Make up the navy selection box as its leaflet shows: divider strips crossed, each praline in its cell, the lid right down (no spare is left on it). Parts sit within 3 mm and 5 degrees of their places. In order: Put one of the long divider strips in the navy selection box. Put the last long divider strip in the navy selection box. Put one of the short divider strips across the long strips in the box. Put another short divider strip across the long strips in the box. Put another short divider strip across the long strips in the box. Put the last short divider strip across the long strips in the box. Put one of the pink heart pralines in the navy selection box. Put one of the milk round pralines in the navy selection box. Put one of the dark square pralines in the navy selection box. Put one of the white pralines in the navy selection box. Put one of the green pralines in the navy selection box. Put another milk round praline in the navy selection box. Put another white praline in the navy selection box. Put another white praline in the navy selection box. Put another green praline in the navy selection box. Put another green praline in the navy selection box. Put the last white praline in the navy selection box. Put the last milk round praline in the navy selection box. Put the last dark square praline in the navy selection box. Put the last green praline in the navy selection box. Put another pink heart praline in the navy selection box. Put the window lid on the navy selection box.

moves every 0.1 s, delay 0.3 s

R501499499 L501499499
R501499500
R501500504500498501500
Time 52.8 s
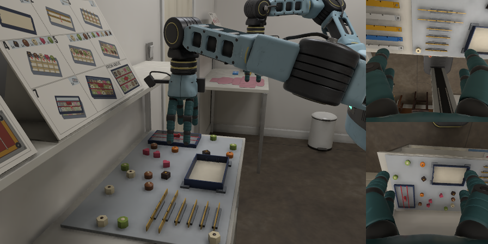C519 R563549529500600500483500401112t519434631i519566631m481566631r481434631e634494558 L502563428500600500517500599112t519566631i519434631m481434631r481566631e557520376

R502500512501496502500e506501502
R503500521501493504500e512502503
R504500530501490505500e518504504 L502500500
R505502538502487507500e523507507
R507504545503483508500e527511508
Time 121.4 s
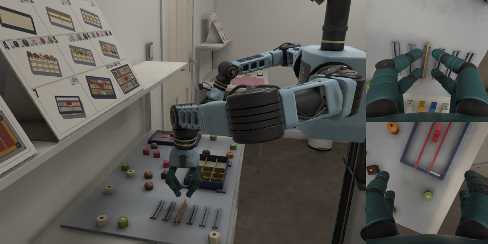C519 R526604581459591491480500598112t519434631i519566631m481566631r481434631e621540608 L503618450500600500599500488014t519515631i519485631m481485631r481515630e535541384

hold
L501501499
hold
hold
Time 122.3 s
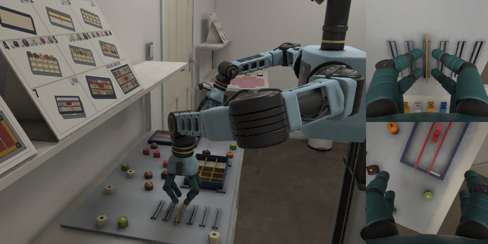C519 R526604581459591491480500598112t519434631i519566631m481566631r481434631e621540608 L502622447500600500597500477014t519515631i519485631m481485631r481515630e536542382

hold
hold
hold
L501500499t500496500i500505500m500504500r500497500
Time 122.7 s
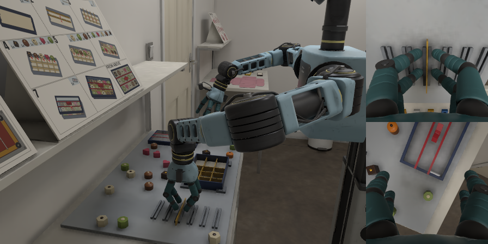C519 R526604581459591491480500598112t519434631i519566631m481566631r481434631e621540608 L502627447500600500597500477014t519515631i519485631m481485631r481515630e535544384

hold
Lm500504500r500497500
Lt500496500i500505500m500504500r500497500
Li500505500m500504500r500497500
Lt500496500i500505500m500504500r500497500
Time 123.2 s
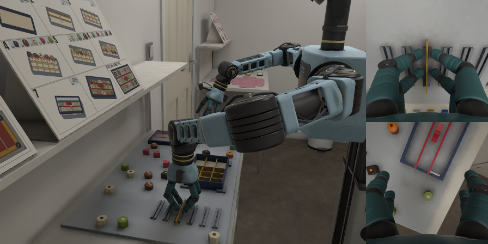C519 R526604581459591491480500598112t519434631i519566631m481566631r481434631e621540608 L502627447500600500597500477007t519512631i519489631m481488631r481513630e535545384

Lt500496500i500504500m500504500r500497500
Lt500501500i500499500m500504500r500497501
L501494500i500499500m500499500r500496501
L501486501t500497499i500506498m500504498r500497499
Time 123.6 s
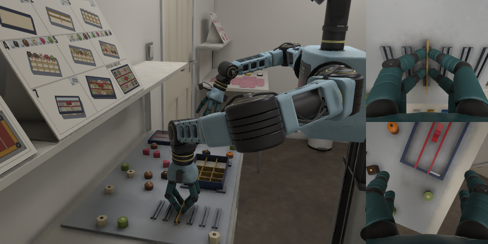C519 R526604581459591491480500598112t519434631i519566631m481566631r481434631e621540608 L502627447500600500597500477000t519509631i519492631m481492631r481510630e535545384

L502476506501496501500t500490496i500515493m500513493r500489494
L505471513501491501500t500485493i500522488m500521489r500482489
L508474522500485500500t500485493i500523487m500522488r500480488
L509482529500481500500
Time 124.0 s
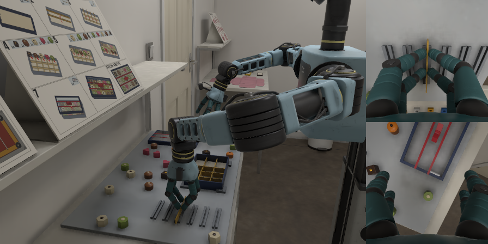C519 R526604581459591491480500598112t519434631i519566631m481566631r481434631e621540608 L502625447500600500597500478000t519509631i519493631m481492631r481508631e535544383

L510490533500479499500r500481489
L511495535500478500500m500520489e484498526
L512498535500477500500t500486493e485499526
L512499534500477500500e486500527
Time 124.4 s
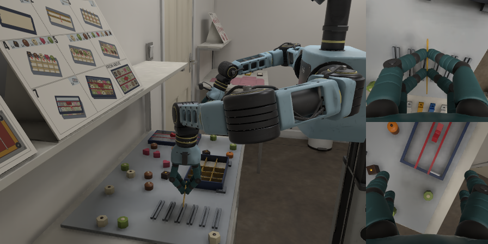C519 R526604581459591491480500598112t519434631i519566631m481566631r481434631e621540608 L505617455499600500600501495000t519507630i519494631m481494630r481507630e533542386

L511499534501477500500e487500528
L511499534501478500500e488501529
L511499534501478500500
L511500534500478500500
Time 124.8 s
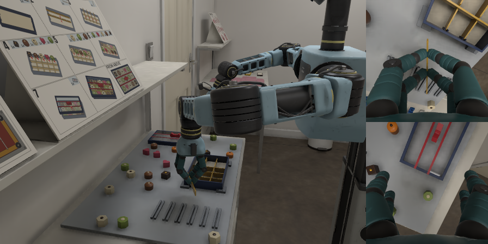C519 R526604581459591491480500598112t519434631i519566631m481566631r481434631e621540608 L508616467500600499598500522000t519507630i519494631m481494630r481507630e528541395

L511500534500477500500
L512500534501477501500
L512499534501478501500
L511499534501478501500
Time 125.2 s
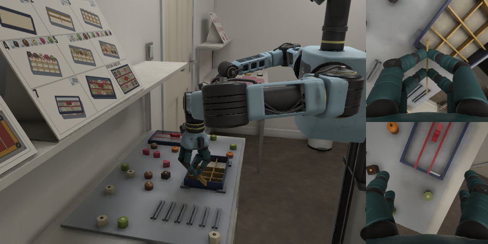C519 R526604581459591491480500598112t519434631i519566631m481566631r481434631e621540608 L512616479500600499588500547000t519507630i519494631m481494630r481507630e524542405

L511499534501478500500
L511500534501477500500
L511500533501477500500
L511499534500478501500
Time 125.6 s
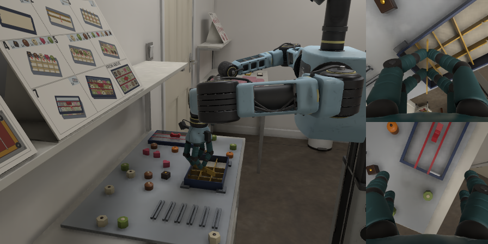C519 R526604581459591491480500598112t519434631i519566631m481566631r481434631e621540608 L515616492500600499572501569000t519507630i519494631m481494630r481507630e522543416

L511499534500478501500r500482490
L511500533500478501500
L511501531501479500500
L510503527501481500500
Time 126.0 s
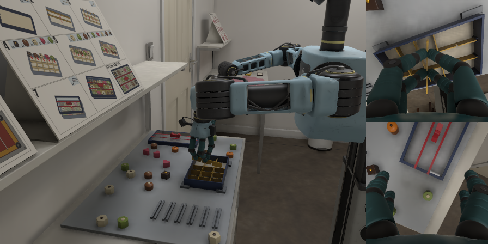C519 R526604581459591491480500598112t519434631i519566631m481566631r481434631e621540608 L519616504500600499551501586000t519507630i519494631m481494630r481507630e522545427

L507505521501486500500
L505508514501491501500
L503506507501495501500
hold
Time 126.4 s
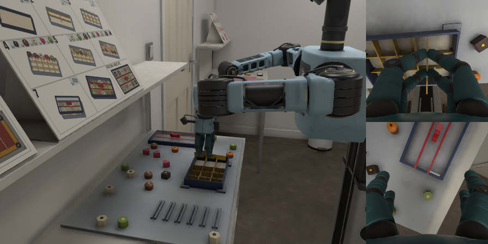C519 R526604581459591491480500598112t519434631i519566631m481566631r481434631e621540608 L522617514500600499529501596000t519507630i519494631m481494630r481507630e523546439

hold
hold
L501500498
hold
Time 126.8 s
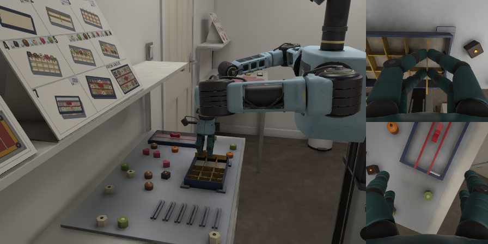C519 R526604581459591491480500598112t519434631i519566631m481566631r481434631e621540608 L523619517499600500523501597000t519507630i519494631m481494630r481507630e524548442

L501500497
L500502497
L500504497
L500506498
L501506499
L501506499
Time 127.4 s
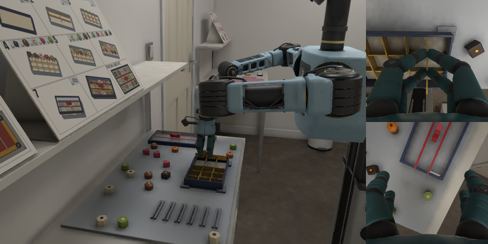C519 R526604581459591491480500598112t519434631i519566631m481566631r481434631e621540608 L523619517499600500523500597000t519507630i519494631m481494630r481507630e524548442

L501506499
L501506499
L501506499t500485492i500523486r500483491
L501506499
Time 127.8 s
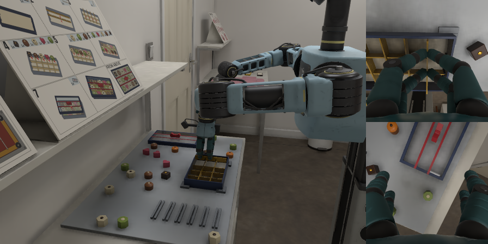C519 R526604581459591491480500598112t519434631i519566631m481566631r481434631e621540608 L523621517499600500523501597000t519507630i519494631m481494630r481507630e524549442

L501506499501500500500
L501506499
L500506498
L500506498
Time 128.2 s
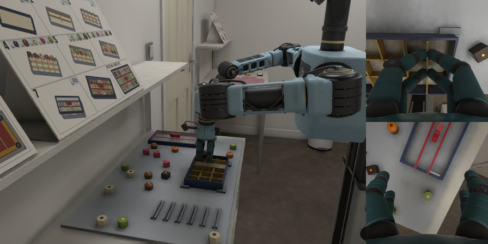C519 R526604581459591491480500598112t519434631i519566631m481566631r481434631e621540608 L523623517499600500523501597000t519507630i519494631m481494630r481507630e524550442

L500505498
L501504499
hold
hold
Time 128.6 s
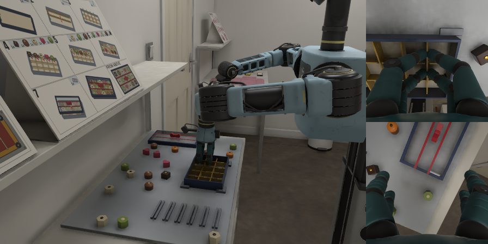C519 R526604581459591491480500598112t519434631i519566631m481566631r481434631e621540608 L523626517499600500523500597000t519507630i519494631m481494630r481507630e525551442

L501499499
hold
hold
hold
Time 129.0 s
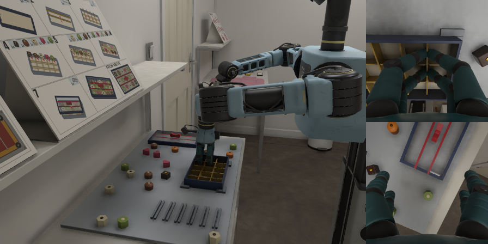C519 R526604581459591491480500598112t519434631i519566631m481566631r481434631e621540608 L523626517499600500523500597000t519507630i519494631m481494630r481507630e525552442

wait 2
Lt500489495i500518490m500515493r500487494
L501499499t500496498i500506497m500505498r500496498
Lt500501500i500499500m500499500r500501500
L501498499t500503500i500497500m500497500r500503500
L501496499t500505500i500495500m500495500r500505500
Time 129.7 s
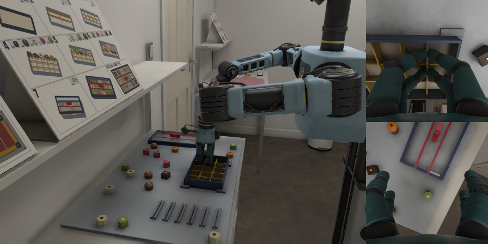C519 R526604581459591491480500598112t519434631i519566631m481566631r481434631e621540608 L523626517500600500523500597000t519507630i519494631m481494630r481507630e525552442

L501492499t500507500i500492500m500493500r500507500
L500487499t500505500i500494500r500505500
L500484499
L500487499
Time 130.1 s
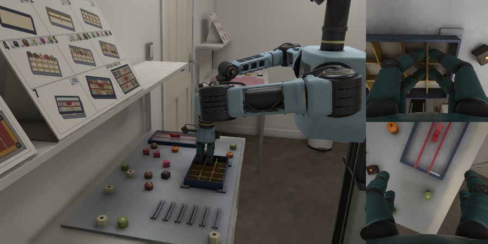C519 R526604581459591491480500598112t519434631i519566631m481566631r481434631e621540608 L523626517499600500523500597005t519511630i519490631m481490631r481511631e525551442

hold
Lt500500501
hold
hold
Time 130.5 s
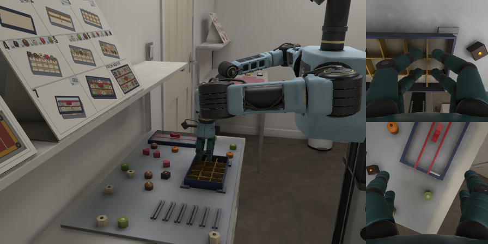C519 R526604581459591491480500598112t519434631i519566631m481566631r481434631e621540608 L523621517499600501523500597014t519515630i519485631m481485631r481515631e524549442

L501493499t500506500i500494500m500494500r500506501
L498486500500501501500t500517500i500483500m500483500r500517501
L488485505501504505500
L476488510502506510500r500512500
L465492516504509514500
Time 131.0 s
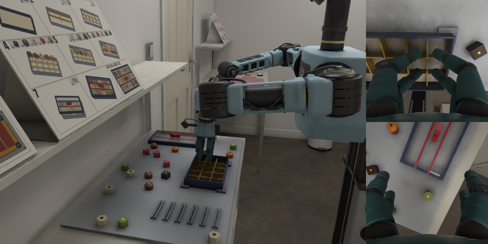C519 R526604581459591491480500598112t519434631i519566631m481566631r481434631e621540608 L523620517499600500523500597019t519518631i519482631m481483631r481517631e524549442

L458494519506510517500
L454496521507511519500
L453496521508512520500
L453496521508512520500
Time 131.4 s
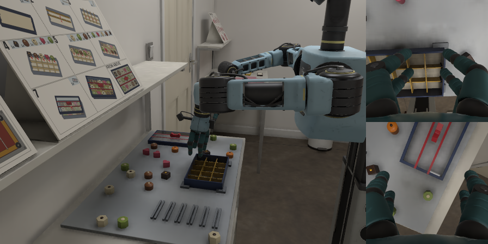C519 R526604581459591491480500598112t519434631i519566631m481566631r481434631e621540608 L514616521488599503530500595047t519532631i519468631m481469631r481531631e524546444

L453497520509512519500
L453498520510512519500
L454499520511512518500
L457501518511511517500
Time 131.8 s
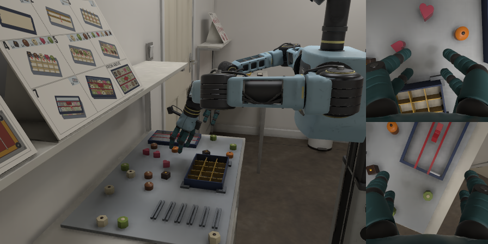C519 R526604581459591491480500598112t519434631i519566631m481566631r481434631e621540608 L497615529468594514543501590048t519532631i519468631m481468631r481532631e525545447

L461503516510510516500
L471507512508508512500
L481511507506506508500
L491509503
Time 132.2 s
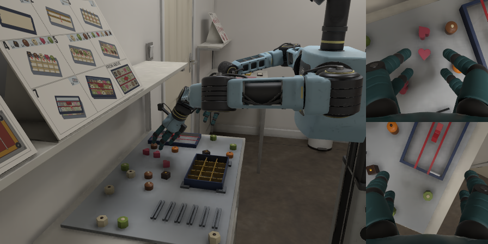C519 R526604581459591491480500598112t519434631i519566631m481566631r481434631e621540608 L481615536454584530554500584048t519532631i519468631m481468631r481532631e526547448

L496505500502501503500
hold
hold
L501499499
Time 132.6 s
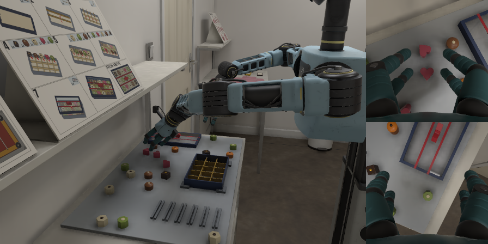C519 R526604581459591491480500598112t519434631i519566631m481566631r481434631e621540608 L474618539449577538560500580048t519532631i519468631m481468631r481532631e527551450

L501500499t500494500i500505500m500505500r500495500
L501505499
L501510500i500505500m500505500r500495500
L500513500501500500500i500502500m500501500r500498500
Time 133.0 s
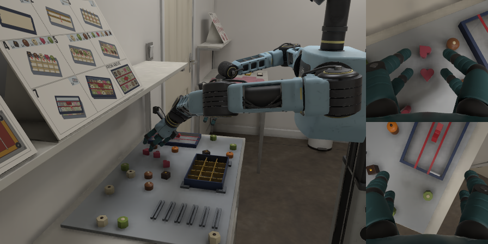C519 R526604581459591491480500598112t519434631i519566631m481566631r481434631e621540608 L474618539448577538559501580048t519532631i519468631m481468631r481532631e527551450

L500513499t500494498i500508498m500507498r500492498
L501509498t500498500i500503500m500503500r500497500
L501504498t500496499i500506499m500506499r500493499
Lt500502501i500499501m500500501r500501501
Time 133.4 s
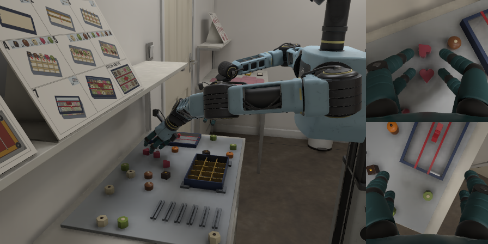C519 R526604581459591491480500598112t519434631i519566631m481566631r481434631e621540608 L474621540448577538559500580037t519526631i519473631m481473631r481527631e528553451

Lr500502500
hold
Lt500495500i500504500m500504500r500496500
Lt500493498i500510497m500509498r500490498
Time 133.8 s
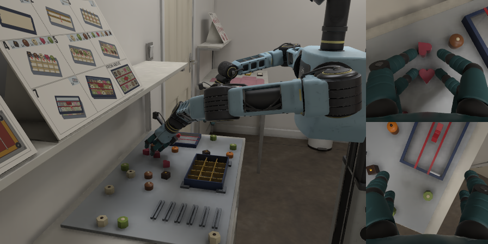C519 R526604581459591491480500598112t519434631i519566631m481566631r481434631e621540608 L474623540448576538559500580030t519523631i519477631m481477631r481522631e528554451

L501500499t500495500i500505500m500504500r500496500
Lt500494498i500510497m500510497r500491497
L501499499t500488496i500518493m500521492r500480492
L501494498t500501500i500498501m500502500r500499500
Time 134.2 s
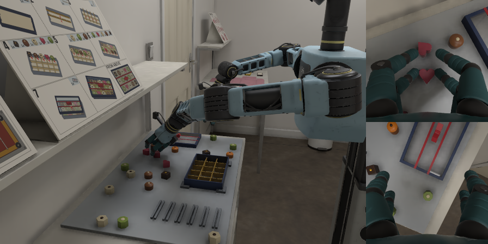C519 R526604581459591491480500598112t519434631i519566631m481566631r481434631e621540608 L474623540448576538559500580022t519519630i519481630m481479631r481521631e528554451

L502487498t500505502r500499501
L508478494500498499500
L517473489500495499500m500502500r500497500
L530476480500491499500m500503500
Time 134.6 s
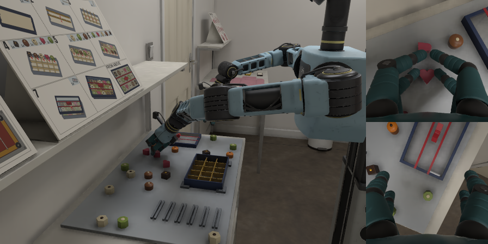C519 R526604581459591491480500598112t519434631i519566631m481566631r481434631e621540608 L474623540448576538559500580008t519514629i519490628m481480631r481521631e528554451

L541481473500488500500r500496499
L549489468500486500500
L552494466500485500500m500504499r500496499
L553498466500484499500
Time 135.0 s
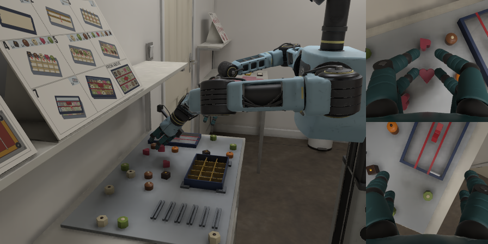C519 R526604581459591491480500598112t519434631i519566631m481566631r481434631e621540608 L480615536446577535554499584022t519519631i519482631m481479632r481521632e525549446

L552500467499484499500m500505499r500495499e499497495
L548501469499485499500
L543502472499487500500
L533504478499490500500m500505498
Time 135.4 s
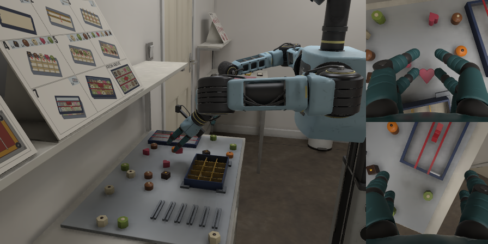C519 R526604581459591491480500598112t519434631i519566631m481566631r481434631e621540608 L497613524441576526539499592022t519519631i519481631m481479632r481521632e523546438

L522506485499493500500m500506498r500494498
L512505492
hold
L502501498m500506498
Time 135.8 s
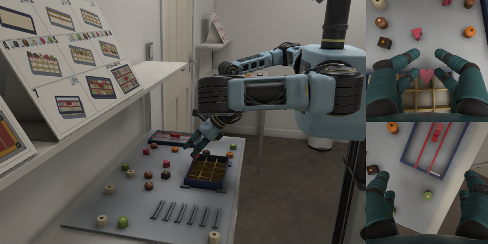C519 R526604581459591491480500598112t519434631i519566631m481566631r481434631e621539608 L511613516438576517526499597022t519519631i519481631m481479632r481521632e523546437

Lr500494498
Lm500507498
Lr500493498
hold
L501502498
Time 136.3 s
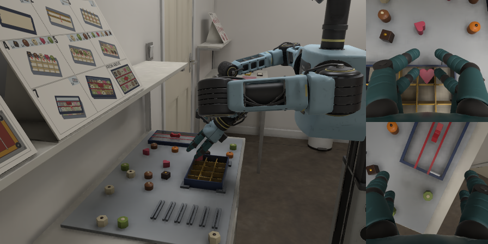C519 R526604581459591491480500598112t519434631i519566631m481566631r481434631e621539608 L513615514438577515523500597022t519519631i519481631m481480631r481520631e523547438

L502508498m500508498
L502513498r500492498
L502515498
L501512499
Lm500508497
L501502499
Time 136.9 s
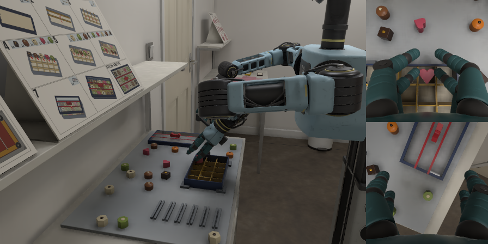C519 R526604581459591491480500598112t519434631i519566631m481566631r481434631e621539608 L513618514438577515523500597022t519519631i519481631m481480631r481520631e523548438

Lm500509497r500491497
hold
hold
L500498499t500512500i500488500m500496499r500504499
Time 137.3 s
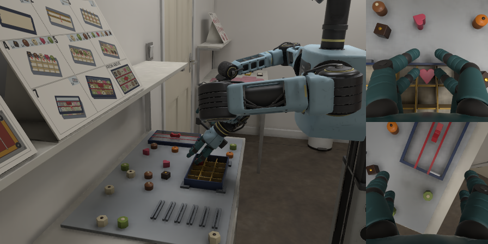C519 R526604581459591491480500598112t519434631i519566631m481566631r481434631e621539608 L513620514438577515523500597022t519519631i519481631m481480631r481520631e524550439

L500496499t500513500i500487500m500493499r500507499
L500492499m500491499r500509499
L499489498m500491500r500509500
L494487493499501499500
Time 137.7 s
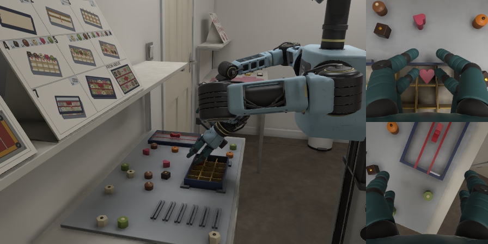C519 R526604581459591491480500598112t519434631i519566631m481566631r481434631e621539608 L513620514438577515523500597032t519525631i519477631m481479631r481522631e524550439

L487487487499502498500m500496501
L476489478499504496500
L467492470499506494500
L460495464498507493500
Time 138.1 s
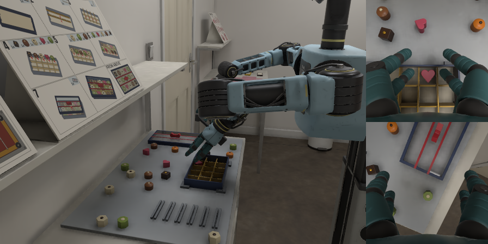C519 R526604581459591491480500598112t519434631i519566631m481566631r481434631e621539608 L512616513438577515524500597048t519532631i519469631m481470630r481531631e523548437

L456497460497508493500
L454499459497508492500
L454499459497508492500
L454500459497508492500
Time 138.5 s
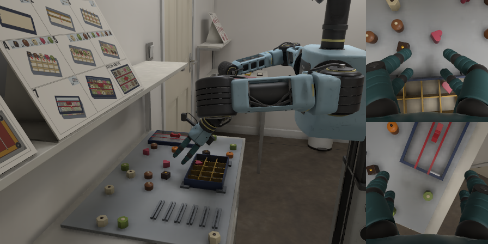C519 R526604581459591491480500598112t519434631i519566631m481566631r481434631e621539608 L500614503445582518531500595048t519532631i519468631m481468631r481531631e521543424

L455501459497508493500
L458503462498507494500
L464506467498506495500
L474509476498505496500
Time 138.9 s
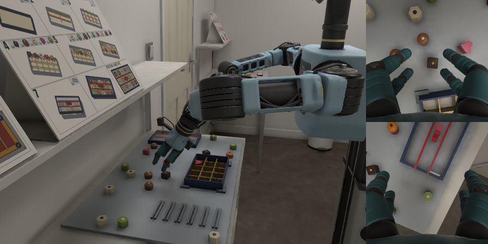C519 R526604581459591491480500598112t519434631i519566631m481566631r481434631e621539608 L485615490455587519540500592048t519532631i519468631m481468631r481531631e523540410

L484511484
L492508492
hold
L500501498500500500500
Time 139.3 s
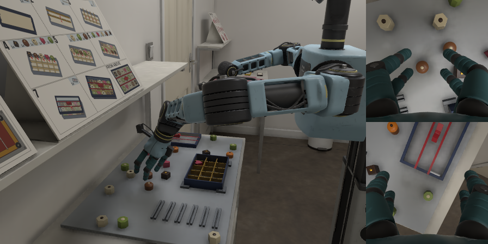C519 R526604581459591491480500598112t519434631i519566631m481566631r481434631e621539608 L473617480462590520547500588048t519532631i519468631m481468631r481531631e525540404

hold
hold
L502507499t500495500i500505500m500505500r500496501
L503514499
L503518499t500495500i500505500m500505500r500495500
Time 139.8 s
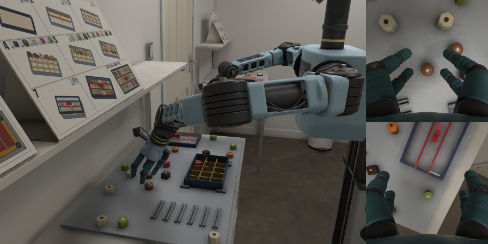C519 R526604581459591491480500598112t519434631i519566631m481566631r481434631e621539608 L471619478463591520547500588048t519532631i519468631m481468631r481531631e525541403

L502517499t500499500i500502500m500502500r500498500
L501511499t500493499i500510498m500510498r500490498
L501506500t500499500i500501500m500501500r500499500
Lt500493499i500510498m500510498r500490498
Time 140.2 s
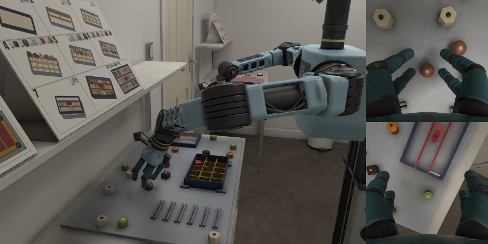C519 R526604581459591491480500598112t519434631i519566631m481566631r481434631e621539608 L472623478463591520547500588039t519527631i519473631m481472631r481528631e525543404

Lt500501501i500498501m500498501r500502501
L501499499t500501500
Lt500497501i500501501m500498501r500502501
L500500499t500493498i500509498m500509498r500491498
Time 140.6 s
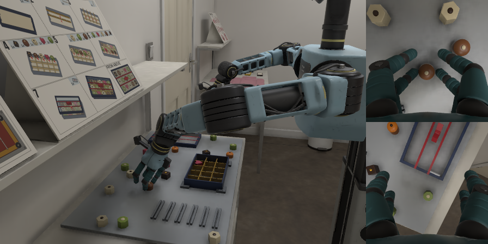C519 R526604581459591491480500598112t519434631i519566631m481566631r481434631e621539608 L472626478463591520547500588028t519523631i519479630m481478630r481522630e525545405

Lt500485495i500522492m500522492r500478492
Lt500496499i500505499m500505499r500495499
L500499499t500493498i500510496m500514495r500486495
L501493499t500506503i500490504m500501501r500499501e499494501
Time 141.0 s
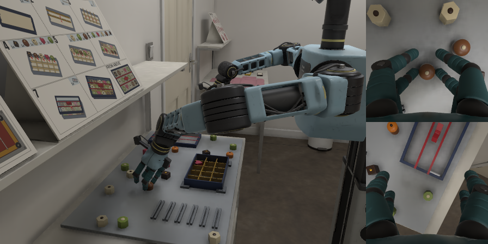C519 R526604581459591491480500598112t519434631i519566631m481566631r481434631e621539608 L472626478463591520547500588021t519519630i519482630m481479631r481521631e525545405

L502485500
L511476504
L523472509m500503500r500497500
L539476516t500501500
